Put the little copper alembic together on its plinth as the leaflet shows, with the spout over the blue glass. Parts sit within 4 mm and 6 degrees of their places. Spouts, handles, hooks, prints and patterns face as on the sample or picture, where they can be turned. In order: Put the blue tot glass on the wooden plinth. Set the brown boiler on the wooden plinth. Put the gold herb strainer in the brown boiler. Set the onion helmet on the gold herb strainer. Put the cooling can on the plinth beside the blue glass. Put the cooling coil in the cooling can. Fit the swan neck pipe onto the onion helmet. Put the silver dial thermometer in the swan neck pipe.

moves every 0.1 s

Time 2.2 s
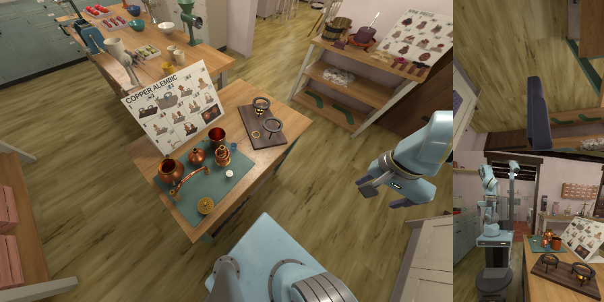C557 R591598287500600500430500572072e560513219

hold
hold
R500501500e500497502
Re499493505
Re498489507
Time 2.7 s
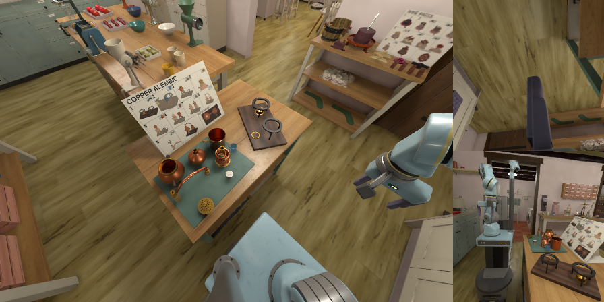C557 R591600287500600500430500572072e560513220

Re498486509
Re498484511
R500501500e497482513
Re497481515
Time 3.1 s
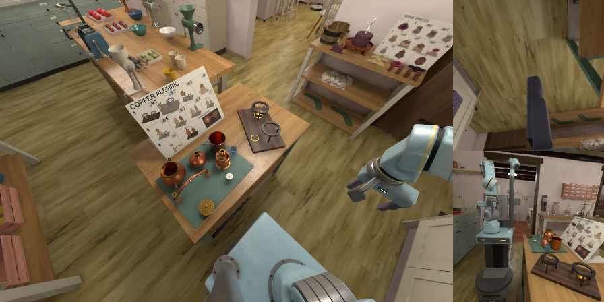C557 R591607287500600500430500572072e559514225

Re497480516
Re497480518
Re496481519
Re497482519
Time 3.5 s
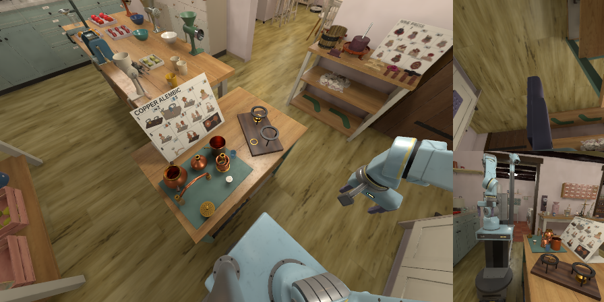C557 R591615287500600500431500572072e558513233

Re497483518
Re497485517
R500499500e498487515
Re499490512
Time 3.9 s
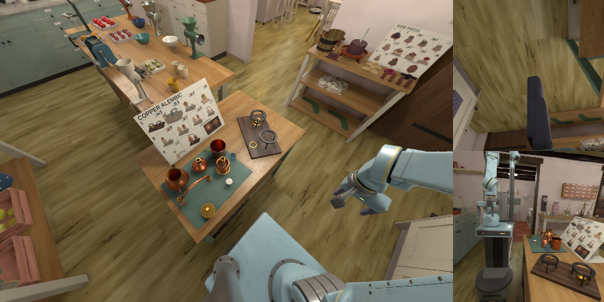C557 R591623287500600500430500572072e556515240

Re499493509
hold
hold
hold
R500499500
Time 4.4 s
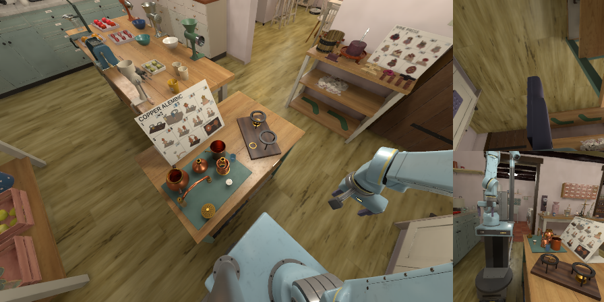C557 R591625287500600500430500572072e556515243

hold
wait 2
B500500507
B500500519
B500500534
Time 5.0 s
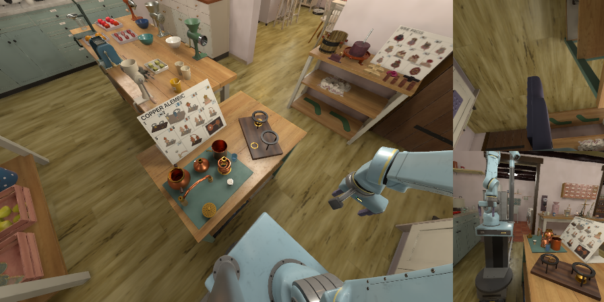C557 R591625287500600500430500572072e556515243

B500500547
B500500558
B500500566
B500500572
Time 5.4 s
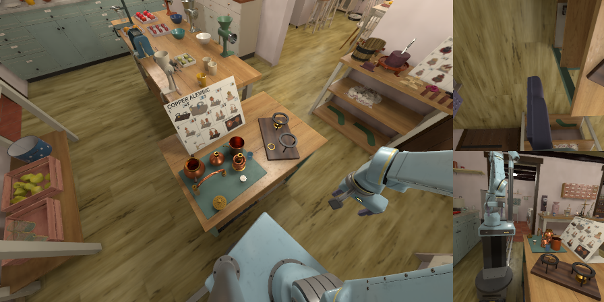C557 R591625287500600500430500572072e556515243

B500500573
B500500570
B500500566
B500500558
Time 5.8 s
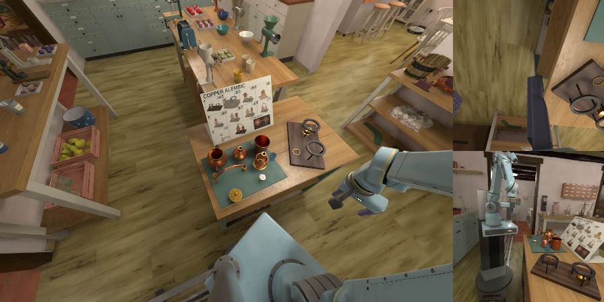C557 R591625287500600500430500572072e556515243

B500500547
B500500535
B500500520
hold
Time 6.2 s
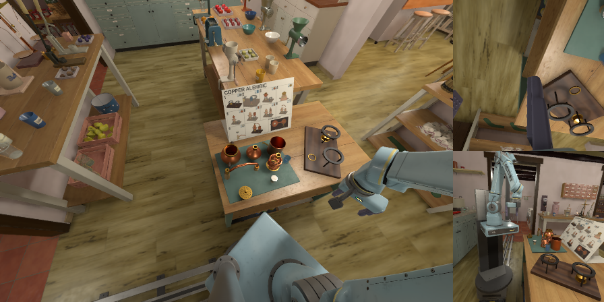C557 R591625287500600500430500572072e556515243

hold
R499506508499502501500 B500500500
R498512519497504503496
R497521533495506505500
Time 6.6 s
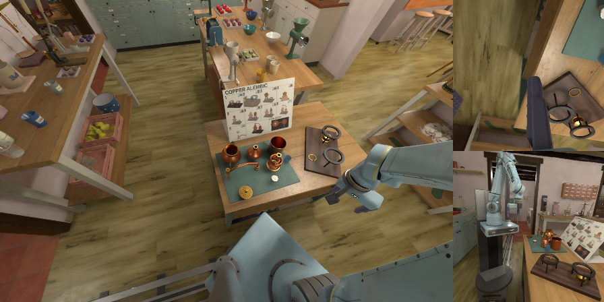C557 R591627291498600498433500574071e555516250

R497527542495508507493
R496532549494510508500
R495534552494511508497
R494534553494511509500
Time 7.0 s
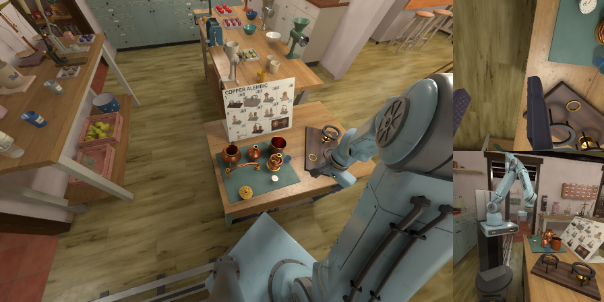C558 R589640311486599490444500583061e556530278

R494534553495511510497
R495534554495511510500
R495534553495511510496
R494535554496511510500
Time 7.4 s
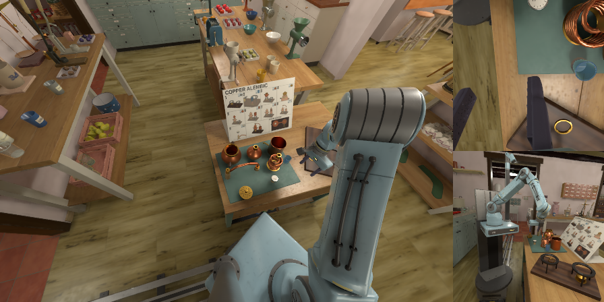C557 R587655334470594485458501591054e562549299

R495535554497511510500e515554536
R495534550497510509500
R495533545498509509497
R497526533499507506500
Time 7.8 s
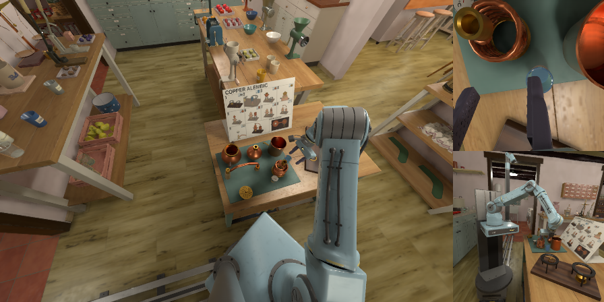C558 R584670355455588486471500596051e569572313

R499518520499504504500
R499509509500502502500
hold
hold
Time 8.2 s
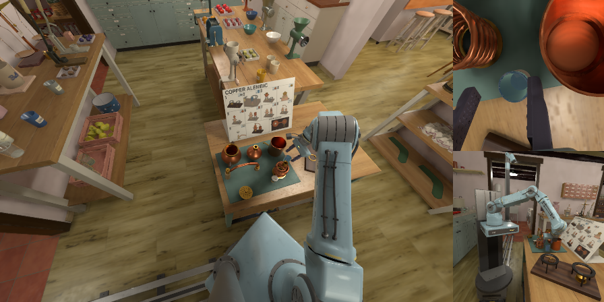C557 R584675361451586487475500597051e572580316

hold
R501506501
R502513500
R502518500500500499500
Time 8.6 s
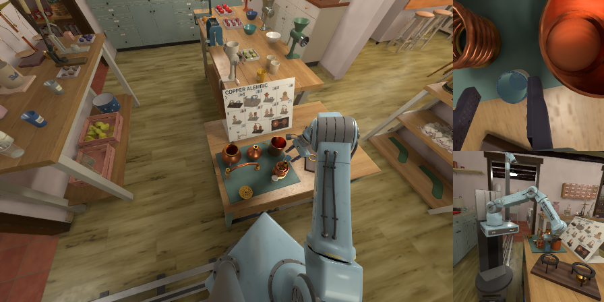C557 R584678361451586487475500597051e572582316

R501519500
R500516499
R501511498
R501505499
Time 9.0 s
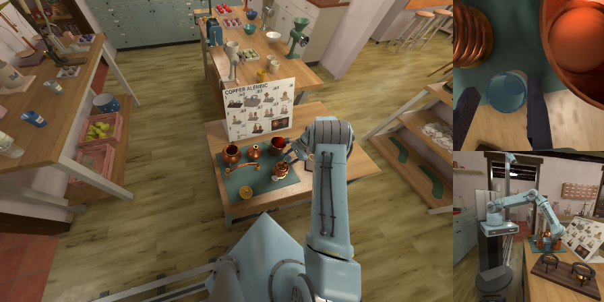C557 R585685360452587487475500597051e573586317

hold
hold
R500500500500500500483
hold
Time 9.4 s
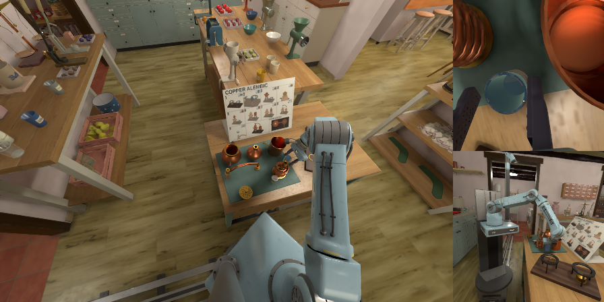C557 R585685360452587488475500597051e573587318

hold
hold
R500500500500500500496
hold
